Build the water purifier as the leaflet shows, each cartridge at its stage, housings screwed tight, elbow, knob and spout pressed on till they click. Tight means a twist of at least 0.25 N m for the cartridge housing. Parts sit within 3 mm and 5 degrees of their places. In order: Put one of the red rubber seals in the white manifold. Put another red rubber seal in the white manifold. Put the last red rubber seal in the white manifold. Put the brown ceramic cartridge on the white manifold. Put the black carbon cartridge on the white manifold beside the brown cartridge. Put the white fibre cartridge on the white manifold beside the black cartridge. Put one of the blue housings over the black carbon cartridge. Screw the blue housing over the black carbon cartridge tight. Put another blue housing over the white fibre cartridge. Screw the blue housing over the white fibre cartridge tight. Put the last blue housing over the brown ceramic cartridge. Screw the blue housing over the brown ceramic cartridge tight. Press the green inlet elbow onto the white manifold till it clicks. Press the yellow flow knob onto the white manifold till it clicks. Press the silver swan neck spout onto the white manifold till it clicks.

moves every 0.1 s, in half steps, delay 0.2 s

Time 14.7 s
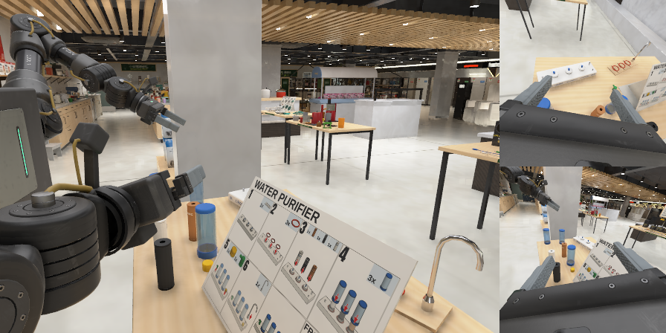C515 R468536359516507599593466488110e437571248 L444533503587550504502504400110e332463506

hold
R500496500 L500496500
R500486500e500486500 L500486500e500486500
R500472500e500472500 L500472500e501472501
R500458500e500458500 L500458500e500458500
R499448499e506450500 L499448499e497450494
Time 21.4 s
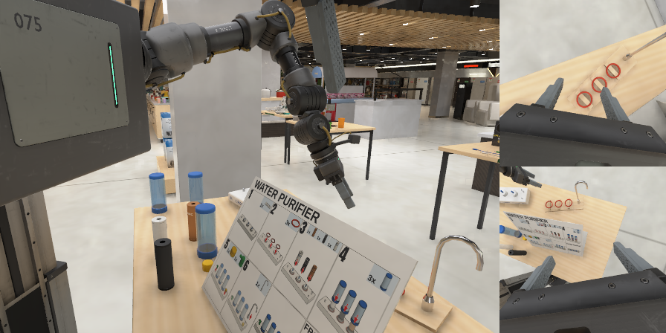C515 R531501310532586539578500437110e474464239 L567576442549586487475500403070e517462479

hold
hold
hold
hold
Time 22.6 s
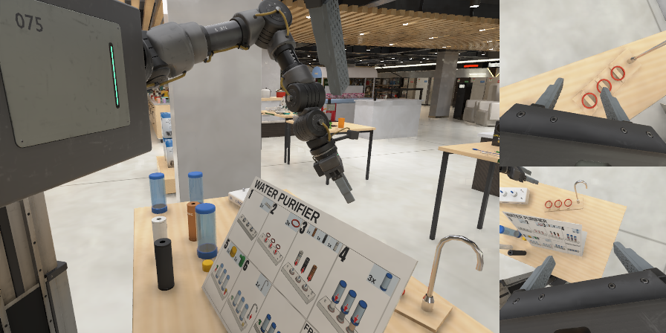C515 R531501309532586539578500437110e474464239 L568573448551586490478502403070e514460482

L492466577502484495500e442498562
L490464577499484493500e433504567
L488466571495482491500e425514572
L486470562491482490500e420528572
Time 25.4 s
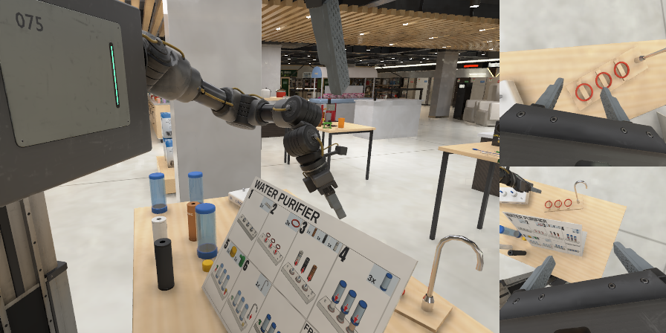C515 R531501309532586539577500437110e474464239 L560584442548588495497496400070e495522499

L506494487504504500500
L503496493
hold
hold
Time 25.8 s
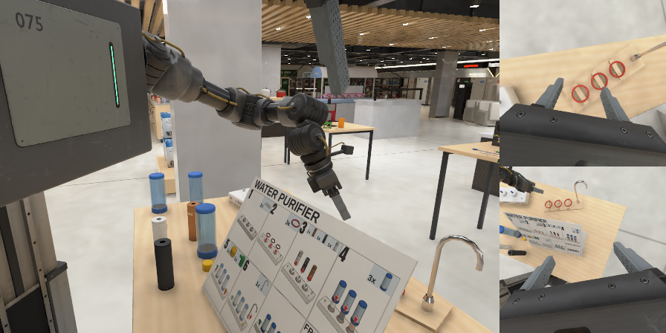C515 R531501309532586539578500437110e474464239 L562582438548588496493500400070e500521495

L496512500500498500500e501494503
L494528499500496500500e499498502
L491550496500490500500e498514495
L486568492499486502500
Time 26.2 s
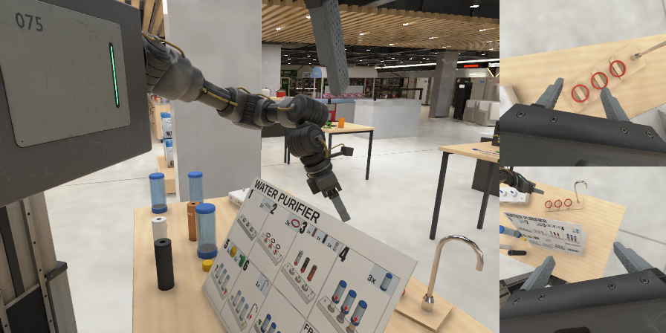C515 R531501309532586539577500437110e474464239 L561584438548588497494500400070e500521495

L483578490500486500500
L484576493500486500500
L485562495500488500500
L491540496500492500500
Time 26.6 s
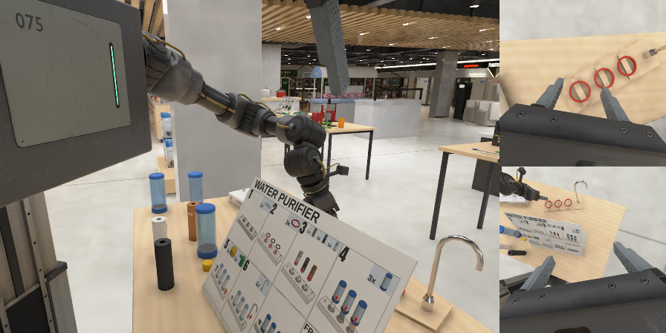C515 R531501309532586539577500437110e474464239 L559597437548588501503500400070e500526492

L495520498
hold
hold
hold
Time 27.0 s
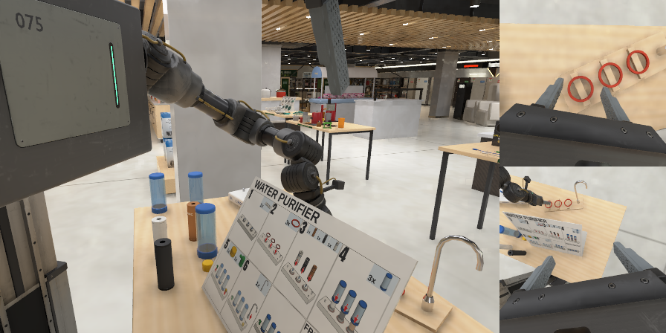C515 R531501309532586539577500437110e474464239 L557605436547588504508500400070e498532490

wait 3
L500512500
L500526500
L500540500500498500500
L501544498
L501538498
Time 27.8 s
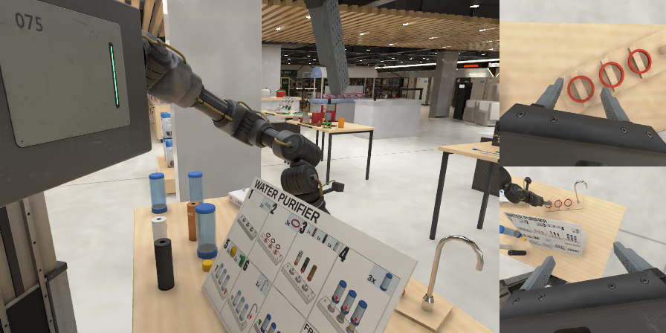C515 R531501309532586539578500437110e474464239 L557607436547588503507500400070e497533490

L500522500
L500508500
L498502499
hold
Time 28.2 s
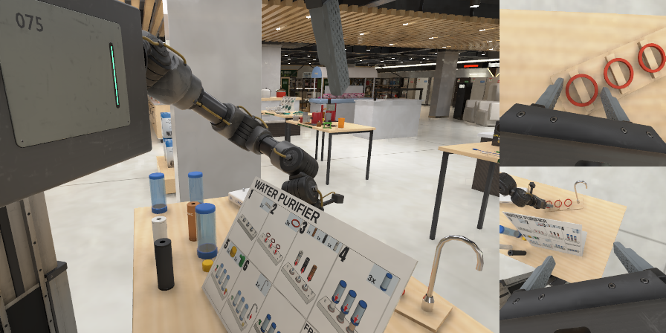C515 R531501309532586539577500437110e474464239 L558615436547588504508500400070e496536489

hold
hold
L500500500500500500473
hold
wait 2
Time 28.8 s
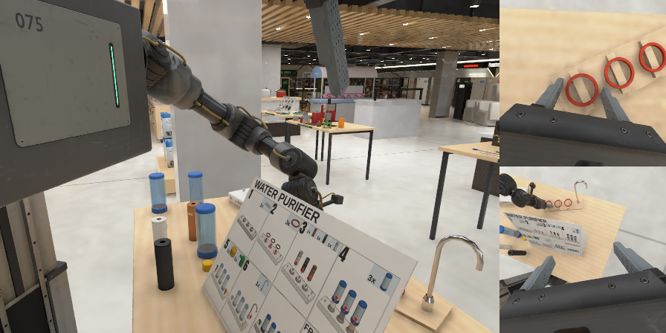C515 R531501309532586539577500437110e474464239 L557615436547588504508500400070e496536489

hold
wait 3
L500490500
L498480504
L493464516500496500500
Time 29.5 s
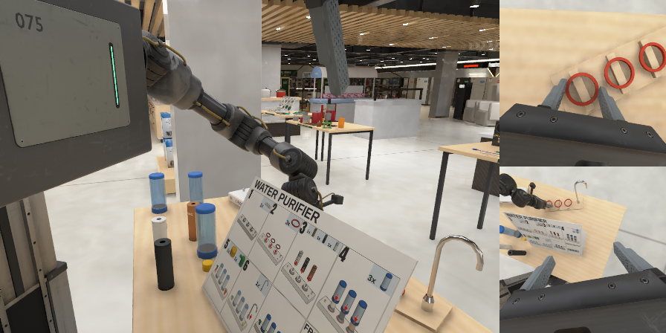C515 R531501309532586539577500437110e474464239 L557615436547588504508500400058e496536489

L484454532499492502500
L473444556498484504500
L463442580498478504500
L453440602498474505500
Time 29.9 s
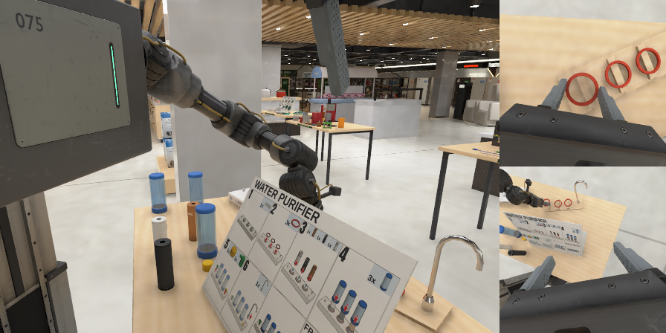C515 R531501309532586539578500437110e474464239 L556609439547588505511500401058e495532492

L445442614499470506500
L441442618499468506500
L442444616500468504500
L444446617500468504500
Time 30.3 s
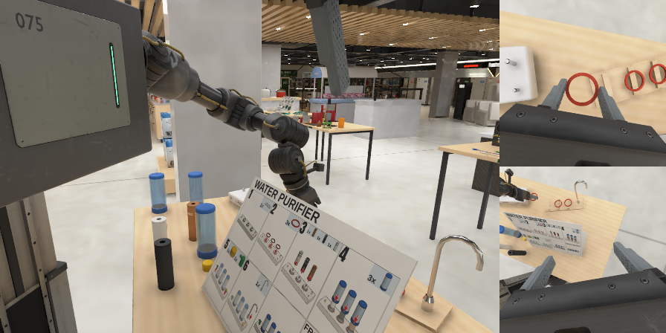C515 R531501309532586539578500437110e474464239 L547597458543589511528499404058e489520504

L443452619500468504500
L443464619499468502500
L440482620500468500500
L441504618502468501500
